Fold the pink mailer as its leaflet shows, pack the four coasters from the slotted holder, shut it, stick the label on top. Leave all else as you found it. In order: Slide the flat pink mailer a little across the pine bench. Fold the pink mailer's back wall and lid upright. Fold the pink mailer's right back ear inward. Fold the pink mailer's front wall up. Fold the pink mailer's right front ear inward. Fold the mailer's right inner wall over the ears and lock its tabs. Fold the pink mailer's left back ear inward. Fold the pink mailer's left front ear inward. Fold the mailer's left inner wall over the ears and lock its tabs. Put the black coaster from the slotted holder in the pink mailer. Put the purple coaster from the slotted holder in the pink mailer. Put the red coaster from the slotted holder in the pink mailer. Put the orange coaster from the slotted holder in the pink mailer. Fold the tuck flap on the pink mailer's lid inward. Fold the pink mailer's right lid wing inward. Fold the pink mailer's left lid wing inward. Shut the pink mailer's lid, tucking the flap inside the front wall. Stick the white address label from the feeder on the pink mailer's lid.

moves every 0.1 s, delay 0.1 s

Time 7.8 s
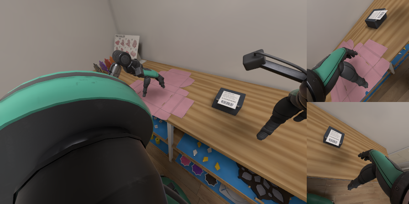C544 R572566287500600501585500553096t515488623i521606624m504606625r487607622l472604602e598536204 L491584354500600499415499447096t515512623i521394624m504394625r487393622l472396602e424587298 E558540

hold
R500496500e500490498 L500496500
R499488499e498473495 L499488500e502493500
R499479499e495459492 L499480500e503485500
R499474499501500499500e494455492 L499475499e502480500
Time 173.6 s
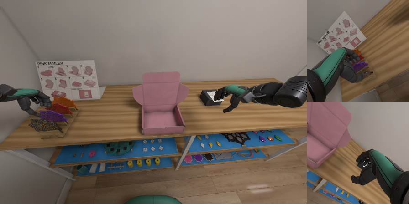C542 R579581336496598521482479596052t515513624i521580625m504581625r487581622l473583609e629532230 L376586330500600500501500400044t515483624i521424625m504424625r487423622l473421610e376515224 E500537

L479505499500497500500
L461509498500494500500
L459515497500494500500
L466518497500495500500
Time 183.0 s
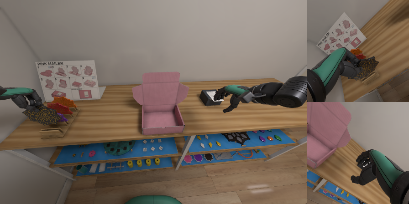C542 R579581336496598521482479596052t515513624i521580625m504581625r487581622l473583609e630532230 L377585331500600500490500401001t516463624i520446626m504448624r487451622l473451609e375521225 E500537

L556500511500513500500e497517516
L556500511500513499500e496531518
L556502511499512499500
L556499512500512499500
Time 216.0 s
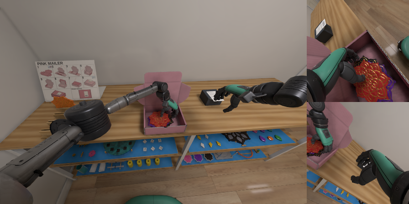C542 R579581335496598521482479596052t515513624i521580625m504581625r487581622l473583609e630532230 L526626353479598498403479492059t515490625i521417626m504416625r488416622l472414609e455560295 E500537

L501502500501500494500
hold
hold
hold
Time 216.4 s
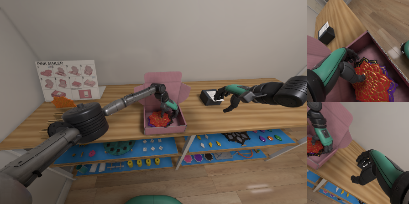C542 R579581335496598521482479596052t515513624i521580625m504581625r487581622l473583609e630532230 L526627353484599499402484492059t515490625i521417626m504416625r488416622l472414609e453562295 E500537

hold
L499477500t500494500i500505500m500506500r500506500l500506500
L496456499500499499500t500489500i500511500m500511500r500511500l500511500e481482507
L483452497501495497500t500492500i500504500m500502500r500506500l500505500
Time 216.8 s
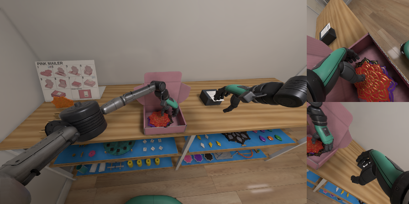C542 R579581335496598521482479596052t515513624i521580625m504581625r487581622l473583609e630532229 L525618353485599499402485491049t515486625i521422626m504421625r488421622l472420609e449559296 E500537

L470460494501491495500t500500499i500501500m500501500r500501500
L460468492501487493500t500498500i500503500m500503500r500503500l500502500
L454475490501484493500t500493499i500506499m500504499
L452479490500483493500t501480496i500512498m500506499
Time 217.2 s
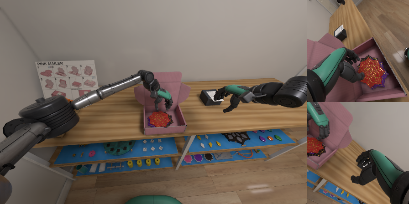C542 R579581336496598521482479596052t515513624i521580625m504581625r487581622l473583609e630532230 L510604350493600500404494473040t515481624i521427625m504425625r488426622l472424609e424557293 E500537

L452481490500482494500t500498500i500501500m500502500e445495477
L454484491500482496500t500495499i500503500m500503500e452492476
L455487492500482498500t499509502i500495501m500500501
L456489493500481499500
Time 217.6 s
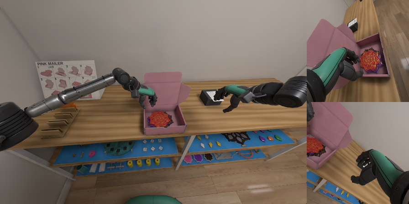C542 R579581336496598521482479596052t515513624i521580625m504581625r487581622l473583609e630532230 L493597347500600500412500452029t515473623i521431625m504428625r488427622l472425609e407555286 E500537

L456490493499481500500
L456489493499482500500i500499500
L456490493499482500500
L453491494500482500500
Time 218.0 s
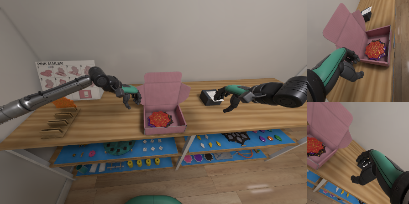C542 R579581336496598521482479596052t515513624i521580625m504581625r487581622l473583609e630532230 L471592344501600500432501427036t515479624i521428625m504428626r488427622l472425609e390551271 E500537

L450492496500483501500
L448494499500485501500
L447497501499487500500
L446499501499489500500
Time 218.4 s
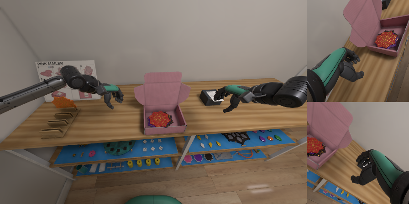C542 R579581336496598521482479596052t515513624i521580625m504581625r487581622l473583609e630532230 L449590343500600500451500413036t515479624i521428625m504428626r488427622l472425609e381547258 E500537

L446499501500490500500
L446498502500490500500
L446498502500489500500
L446499502500489501500
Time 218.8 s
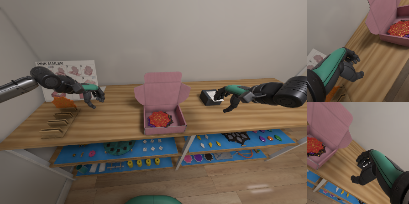C542 R579581336496598521482479596052t515513624i521580625m504581625r487581622l473583609e630532230 L426589344501600500465500406036t515479624i521428625m504428626r488427622l472425609e376543246 E500537

L446499502500489501500
L446499501500489500500
L446498501500489500500
L446499502500490500500
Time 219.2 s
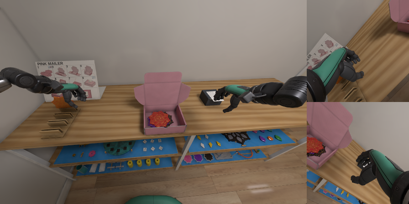C542 R579581336496598521482479596052t515513624i521580625m504581625r487581622l473583609e630532230 L403589345501600500481500402036t515479624i521428625m504428626r488427622l472425609e374540239 E500537

L447499504500490500500
L448499510500490501500
L451500518500490501500
L456501527500492500500e506507526
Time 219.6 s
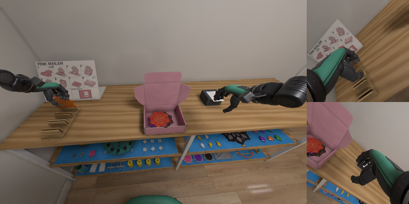C542 R579581336496598521482479596052t515513624i521580625m504581625r487581622l473583609e630532230 L380589349501600500495500400036t515479624i521428625m504428626r488427622l472425609e374541241 E500537

L460501534500493501500e510508535
L461501538500494501500e515508543
L463504537500494501500
L468507534501494501500
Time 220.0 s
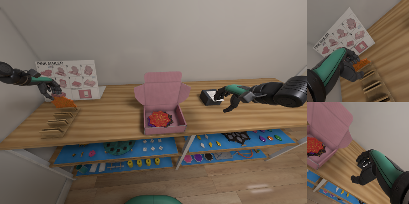C542 R579581335496598521482479596052t515513624i521580625m504581625r487581622l473583609e630532229 L363590364501600499505499400036t515479624i521428625m504428626r488427622l472425609e380544258 E500537

L472511529501495501500
L482510519
L494505508
hold
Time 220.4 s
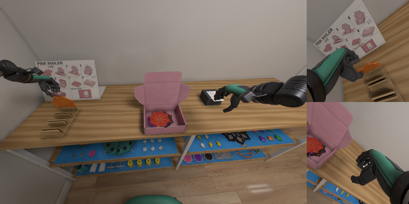C543 R579581335496598520482479596052t515513624i521580625m504581625r487581622l473583609e630532229 L355594372501600500509500400036t515479624i521428625m504428626r488427622l472425609e389545271 E500537

hold
L500499500500499501500
L500500501t500499500i500501500m500502500r500501500l500501500
L501507501t500495500i500505500m500506500r500505500l500505500
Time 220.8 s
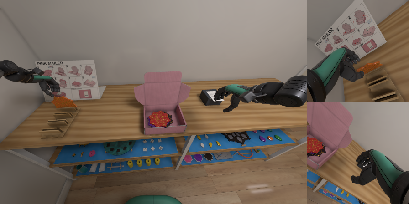C542 R579581335496598521482479596052t515513624i521580625m504581625r487581622l473583609e630532230 L355593373500600500510500401036t515479624i521428625m504428626r488427622l472425609e389545272 E500537

L500516501500501500500
L500521501t500495500i500505500m500506500r500505500l500505500
L500523500t500496500i500505500m500506500r500505500l500505500
L499523500t500496500i500505500m500506500r500505500l500505500
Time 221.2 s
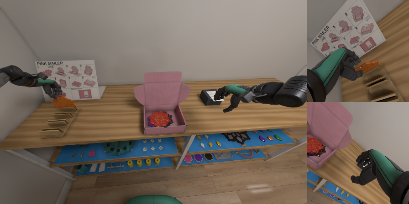C542 R579581335496598521482479596052t515513624i521580625m504581625r487581622l473583609e630532230 L355602373500600500509500400023t515473624i521434625m504435626r488433622l472431609e391548273 E500537

L499522500t500496500i500505500m500506500r500505500l500506500
L500515500t500496500i500505500m500506500r500505500l500506500
L500507500t500496500i500505500m500506500r500505500l500506500
Lt500496500i500505500m500506499r500505500l500506500
